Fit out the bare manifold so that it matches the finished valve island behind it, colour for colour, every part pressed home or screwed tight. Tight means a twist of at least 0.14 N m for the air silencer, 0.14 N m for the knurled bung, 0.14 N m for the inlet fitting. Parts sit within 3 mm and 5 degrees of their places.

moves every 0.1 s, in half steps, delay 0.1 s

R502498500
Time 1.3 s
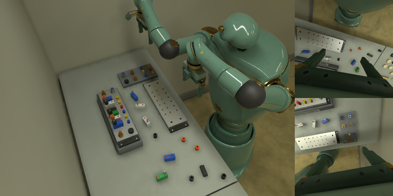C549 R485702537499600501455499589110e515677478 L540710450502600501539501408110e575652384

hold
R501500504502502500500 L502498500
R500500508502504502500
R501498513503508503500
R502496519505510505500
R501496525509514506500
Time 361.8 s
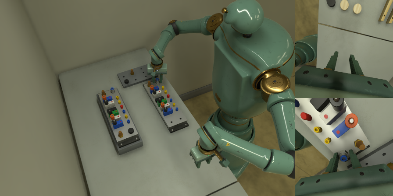C549 R499771517499600499401499484034e529720585 L546737366501600498406501467036e612695344

R502500500500398500500e506516494
R502498500500400502500
R502500500500400500500
R500500502502400500500
R500500500500400500500
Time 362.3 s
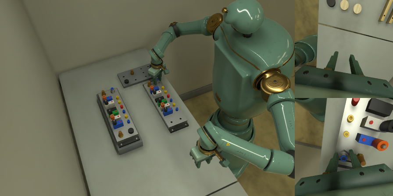C549 R500771518500600499452499412034e530723584 L546738366501600498406501467036e612695344

R500498500500400502500e506516496
R502498500500400502500
R502500500500400500500
R500500500500400500500
R500500502500402500500e508516492
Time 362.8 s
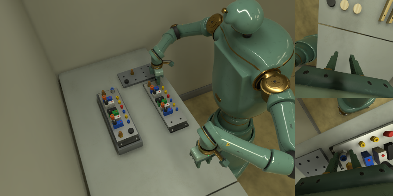C549 R501771518501600499532499405034e531725583 L546738366501600498406501467036e612695344

R500498502500410500500
R500498500500418500500
R500500500500434500500
R500500500500454500500
R502500500500476500500
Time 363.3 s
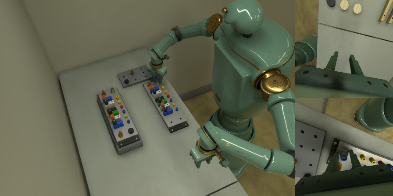C549 R500771519502600500588499453034e533729581 L546738366501600498406501467036e612695344

hold
hold
hold
R500500500500500500466
hold
R502500500
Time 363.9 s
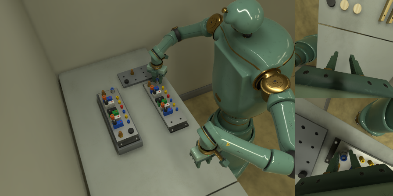C549 R500771519502600500590499456025e533729581 L546738366501600498406501467036e612695344

hold
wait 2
R502500502500516500500
R502500502500534500500
R502500502500556500500e500498504
R502500502500574500500
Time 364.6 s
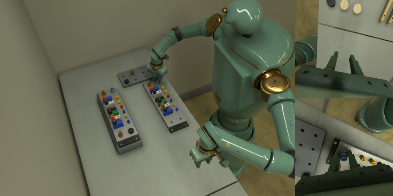C549 R501771519501600500582499442025e533728582 L546738366501600498406501467036e612695344

R502500502500588500500
R502500500500596500500
R502500500500600500500
R502500500500602500500e496490504
R502500500500602500500
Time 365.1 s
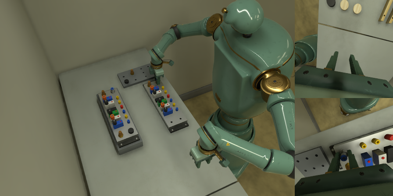C549 R500771518501600499513498401025e531725583 L546737366501600498406501467036e612695344

R502500500500600500500
R502500500500600500500
R502500500500600500500
R502500500500600500500e498494502
R502500500500600500500
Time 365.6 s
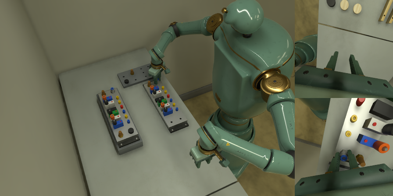C549 R500771518499600499430498429025e530722584 L546738366501600498406501467036e612695344

R502500500500600500500
R502500500500602500500
R502500498500600500500
R502500498500600500500
R502500498498600500500
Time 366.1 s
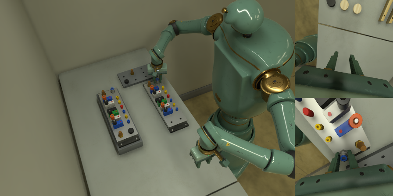C549 R499771518498600500400498503025e529719585 L546738366501600498406501467036e612695344

R502500500498600500500e500496502
R500500500498602500500
R500500500500602500500
R500500500500600500500
R500500500498600500500
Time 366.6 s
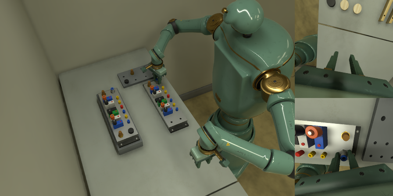C549 R499771519499600501449498586025e528716585 L546737366501600498406501467036e612695344

R500500500498600500500
R500500500500600500500
R500500500500600500500
R500500500498600500500
R500500500500592500500e502500502
